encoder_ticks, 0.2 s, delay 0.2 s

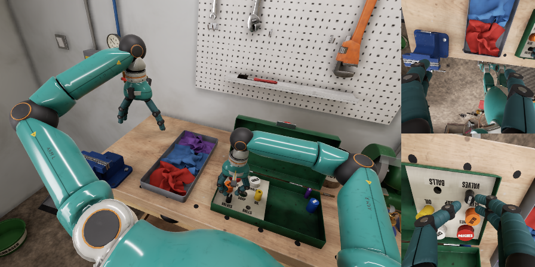R joints 114 37 -73 103 96 -90 -5, 422 23 77, 4 1 -100, -10 99 0, 23, tips 0 -21 146, 12 19 146, -12 20 147. L joints 135 93 -80 97 -63 114 -51, 416 357 297, 0 0 -100, 0 -100 0, 126, tips 0 75 145, 12 -74 147, -12 -74 147. Torso joints 428. Base. Camera -119 7 665, 81 22 -55, 29 -96 5
3342,2475,1218,3222,3142,1019,1987,23,0,-21,146,12,19,146,-12,20,147,3585,3111,1143,3152,1334,3350,1463,126,0,75,145,12,-74,147,-12,-74,147,428,0,0,2048

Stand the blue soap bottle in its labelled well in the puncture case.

3327,2555,1250,3253,3164,994,1835,25,0,-21,146,12,22,146,-12,21,146,3585,3111,1143,3152,1334,3350,1463,126,0,75,145,12,-74,147,-12,-74,147,428,0,0,2048
